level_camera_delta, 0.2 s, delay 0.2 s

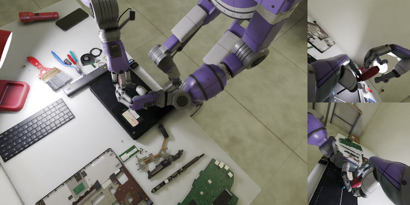R -60 631 417, -1 100 -3, 33 -3 -94, 37, tips 15 21 124, 23 72 125, 7 73 125, -10 40 66. L -67 681 409, -80 2 60, 60 5 80, 10, tips 16 -30 125, 21 -54 126, 4 -55 125, -10 -35 99. Base. Camera 788, 7 89 45, 100 -8 0

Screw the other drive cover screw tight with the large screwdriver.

R498499499500406503499t500501500i500499500m500500500r500500499 L500500500500500500499t500500500i500500500m500500500r500500499 B500500500
